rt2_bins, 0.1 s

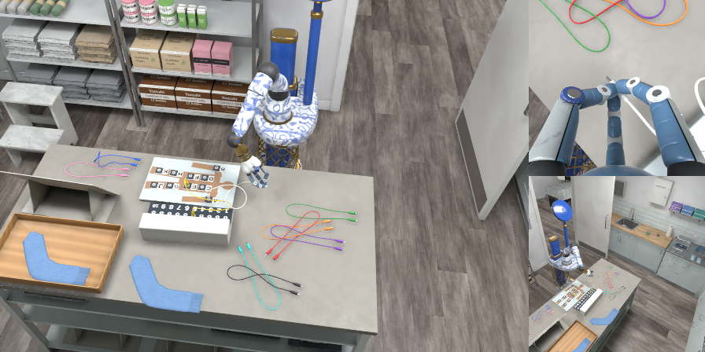R 576 -20 115, 27 53 -80, 16 -85 -51, 1, tips 0 -6 143, 9 1 144, -10 1 144. Base. Camera 1945 115 1796, -64 -6 -76, -11 99 1

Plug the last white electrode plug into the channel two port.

0 133 122 140 111 113 138 225 128 128 128 128 128 128 128 128 128 128 128 128
